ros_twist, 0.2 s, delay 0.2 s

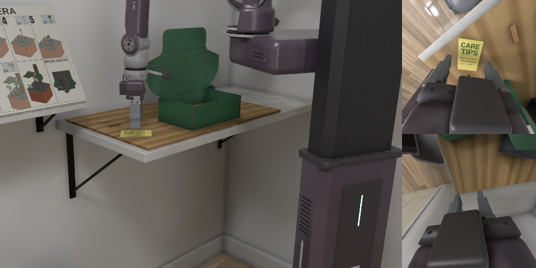R 452 -72 185, 0 0 -100, 93 38 0, 39. L 300 409 51, 0 0 -100, 93 -37 0, 80. Base. Camera -1020 825 434, 86 -41 -29, -42 -91 3

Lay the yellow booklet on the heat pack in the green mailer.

right_twist: {linear: {x: 0.000, y: 0.000, z: 0.000}, angular: {x: 0.00, y: 0.00, z: 0.00}}
right_gripper: {position: 0.039}
left_twist: {linear: {x: -0.001, y: 0.004, z: -0.032}, angular: {x: 0.00, y: 0.00, z: 0.10}}
left_gripper: {position: 0.078}
cmd_vel: {linear: {x: 0.000, y: 0.000}, angular: {z: 0.00}}
